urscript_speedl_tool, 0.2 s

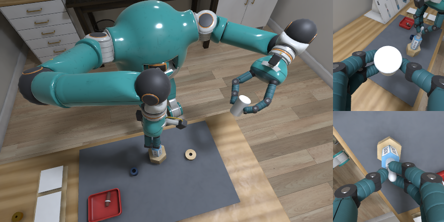R -42 499 225, -5 100 -2, -17 -3 -98, 1, tips 0 -8 146, 12 8 147, -12 12 147. L 202 400 282, -61 51 -60, -70 0 72, 25, tips 0 22 145, 12 -20 146, -12 -20 146. Base. Camera 1496, -1 84 55, 100 1 0

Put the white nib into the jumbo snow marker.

speedl(in_tool([0.002, -0.002, 0.031, 0.00, 0.00, 0.00]), a=5) # right
rq_move(254) # right
set_thumb([0.000, 0.000, 0.000]) # right
set_index([0.000, 0.000, 0.000]) # right
set_middle([0.000, 0.000, 0.000]) # right
speedl(in_tool([0.000, 0.000, 0.000, 0.00, 0.00, 0.00]), a=5) # left
rq_move(235) # left
set_thumb([0.000, 0.000, 0.000]) # left
set_index([0.000, 0.000, 0.000]) # left
set_middle([0.000, 0.000, 0.000]) # left
set_base([0.000, 0.000, 0.00])
